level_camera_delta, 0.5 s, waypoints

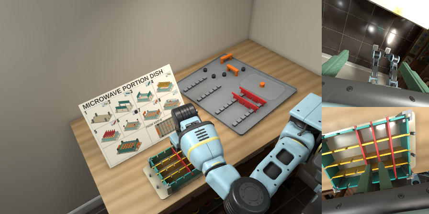R -1 811 560, -1 100 1, 86 0 51, 14. L 423 658 -24, 0 100 0, -64 0 77, 110. Base. Camera 905, -9 70 71, 99 13 0

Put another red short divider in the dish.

R646497642500493499500 L500500501 B500500500
